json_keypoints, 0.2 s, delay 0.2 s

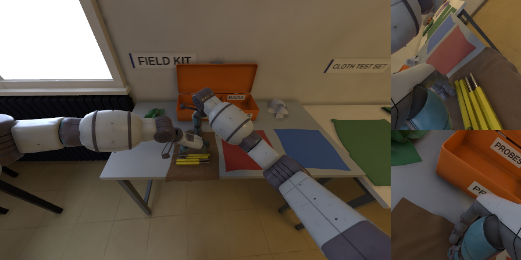R 776 -12 843, -39 1 -92, 92 1 -39, 5, tips 22 45 153, 30 71 154, 6 71 155. L 640 10 844, 27 0 -96, -12 99 -3, 103, tips 21 4 153, 30 -119 155, 6 -120 155. Base. Head 0 45. Camera 194 0 1449, 71 0 -71, 0 -100 0
{"right": {"points": [822.7, -13.4, 954.0, 764.5, -12.0, 848.3, 787.8, -11.7, 838.5], "thumb": [21.5, 45.2, 153.4], "index": [29.6, 70.9, 154.2], "middle": [6.3, 70.9, 154.5]}, "left": {"points": [607.6, 9.9, 959.3, 632.4, 71.4, 841.9, 647.0, -50.8, 845.5], "thumb": [21.1, 3.9, 153.3], "index": [29.7, -119.2, 154.7], "middle": [6.2, -120.2, 154.6]}, "base": [0.0, 0.0, 0.000], "head": [0.001, 0.786]}

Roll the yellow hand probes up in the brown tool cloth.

{"right": {"points": [822.9, -13.7, 951.1, 763.2, -12.6, 846.0, 788.8, -12.3, 835.2], "thumb": [21.7, 44.9, 152.8], "index": [29.7, 75.9, 155.9]}, "left": {"points": [605.1, 9.9, 959.3, 630.6, 71.1, 842.0, 644.3, -50.8, 845.5], "thumb": [21.3, 3.8, 153.3], "index": [29.9, -119.5, 154.7], "middle": [6.1, -120.0, 154.6]}, "base": [-0.1, 0.0, 0.000]}
